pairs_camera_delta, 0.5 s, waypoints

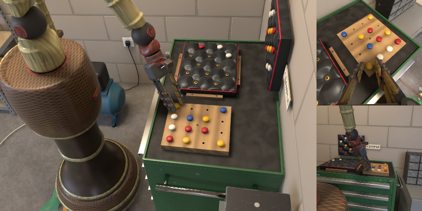R 64 -13 1179, 41 83 37, -74 55 -38, 36. Camera 899, -11 -66 -74

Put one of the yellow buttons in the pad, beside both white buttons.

position x=+0 y=+1 z=+2 rotation rx=+0.2 ry=+0.0 rz=+0.0 grip=-36
